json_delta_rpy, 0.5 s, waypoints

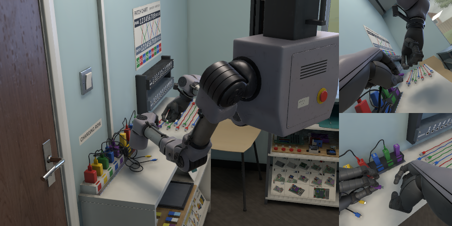R 665 -62 113, -16 57 -81, 94 -17 -30, 9, tips 15 29 108, 22 64 109, 5 44 74, -11 40 66, -27 38 60. L 674 -3 114, 48 -65 -59, -45 39 -80, 5, tips 21 -39 124, 21 -53 120, 5 -66 125, -11 -32 67, -26 -32 61. Base. Camera -715 990 785, 75 -58 -34, -62 -79 -3

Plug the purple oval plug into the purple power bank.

{"right": {"position": {"x": 5.8, "y": 17.6, "z": 1.6}, "rotation": {"roll": -0.1, "pitch": 5.2, "yaw": 6.8}, "thumb": {"thumb_x": -0.1, "thumb_y": 0.0, "thumb_z": 0.0}, "index": {"index_x": 0.4, "index_y": 0.6, "index_z": 0.0}, "middle": {"middle_x": 0.0, "middle_y": 0.0, "middle_z": -0.3}, "ring": {"ring_x": 0.0, "ring_y": 0.0, "ring_z": 0.1}, "little": {"little_x": -0.3, "little_y": -0.1, "little_z": -0.6}}, "left": {"position": {"x": 0.0, "y": -0.5, "z": 0.1}, "grip": 0.00, "thumb": {"thumb_x": 5.4, "thumb_y": -36.2, "thumb_z": -21.0}, "index": {"index_x": -1.2, "index_y": 22.6, "index_z": -13.9}, "ring": {"ring_x": -0.5, "ring_y": -0.2, "ring_z": 0.3}, "little": {"little_x": 0.1, "little_y": -0.6, "little_z": -0.4}}, "base": {"forward": -0.1, "left": 0.2, "turn_left": 0.0}}
